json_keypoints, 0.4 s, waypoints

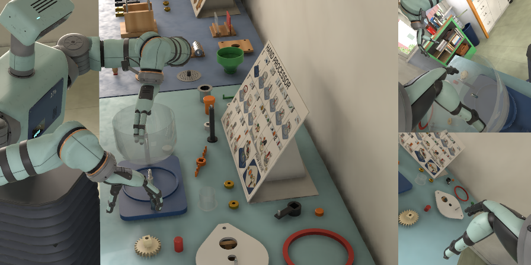R 541 -349 230, 0 0 -100, 91 42 0, 81, tips 13 -10 103, 18 89 104, 3 89 105. L 424 -5 193, -5 5 -100, -18 98 6, 81, tips 12 20 96, 18 -110 90, 3 -120 87. Base. Camera 1019 -1280 1082, -28 79 -55, 95 31 -4
{"right": {"points": [541.6, -348.3, 350.2, 495.7, -369.6, 230.4, 587.0, -327.5, 230.1], "thumb": [12.6, -10.3, 103.3], "index": [17.8, 89.0, 104.3], "middle": [3.4, 89.5, 105.3]}, "left": {"points": [430.3, -10.8, 313.1, 414.7, 44.3, 196.3, 433.0, -54.4, 190.5], "thumb": [12.3, 19.6, 96.4], "index": [17.8, -110.1, 90.1], "middle": [2.9, -119.8, 86.7]}, "base": [0.0, 0.0, 0.000]}

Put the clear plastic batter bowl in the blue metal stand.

{"right": {"points": [541.8, -348.7, 350.5, 495.6, -369.2, 230.6, 587.0, -327.1, 230.4], "thumb": [12.6, -10.2, 103.3]}, "left": {"points": [424.8, -10.1, 253.3, 414.6, 44.4, 135.5, 433.1, -54.4, 131.2], "thumb": [13.6, 29.2, 89.9], "middle": [2.7, -130.2, 76.8]}, "base": [0.1, 0.1, 0.000]}
